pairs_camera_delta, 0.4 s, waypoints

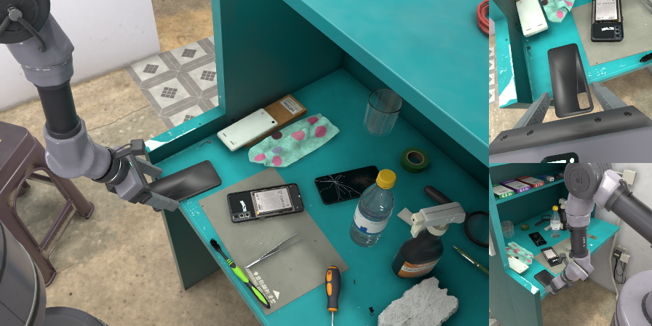R -179 56 1070, 50 29 82, 46 71 -53, 88. Camera 911, -1 -60 -80

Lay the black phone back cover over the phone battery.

position x=+4 y=+0 z=+3 rotation rx=-0.3 ry=-0.4 rz=+0.3
